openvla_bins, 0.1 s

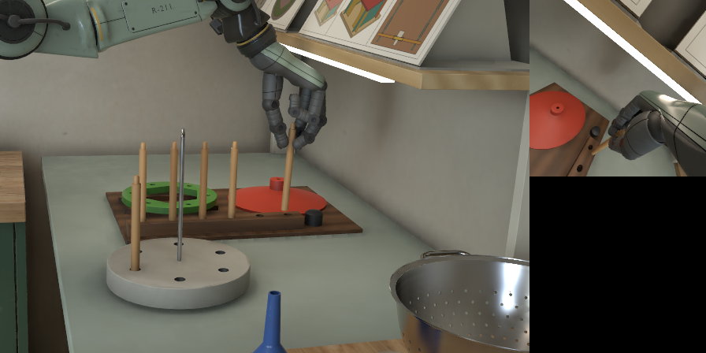R 42 -64 1326, -5 97 25, 96 -2 28, 1, tips 20 45 149, 31 64 150, 8 67 150, -13 50 71. Base. Camera 436, 5 -97 -25

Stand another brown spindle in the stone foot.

123 130 116 128 128 128 0 128 129 127 129 127 128 128 128 128 128 128 128 128 128 128
